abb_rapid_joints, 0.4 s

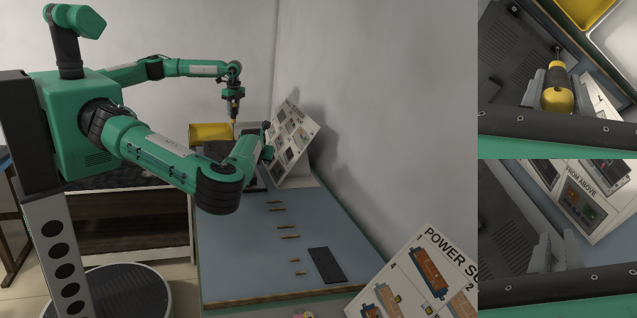R joints 63 79 -71 119 -109 40 14, 587 -348 138, 62 36 -70, 50 -87 0, 18. L joints 97 7 -94 55 -84 91 140, 739 20 203, 1 0 -100, 100 4 1, 32. Torso joints 646. Base. Camera -192 -1115 684, 58 68 -45, 77 -64 3
T_ROB_R: MoveAbsJ [62.7,79.2,-71.2,119.0,-108.7,40.3,14.5], vmax, fine, tool0;
T_ROB_R: g_MoveTo 18.0;
T_ROB_L: MoveAbsJ [96.7,7.3,-93.6,54.8,-83.6,91.1,140.0], vmax, fine, tool0;
T_ROB_L: g_MoveTo 32.5;
Set_torso [646.5];
Set_base [0.0,0.0,0.0];

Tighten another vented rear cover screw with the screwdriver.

T_ROB_R: MoveAbsJ [62.7,79.1,-71.2,118.9,-108.7,40.3,14.4], vmax, fine, tool0;
T_ROB_L: MoveAbsJ [96.0,7.2,-93.7,54.8,-84.1,90.6,133.4], vmax, fine, tool0;
T_ROB_L: g_MoveTo 0.0;
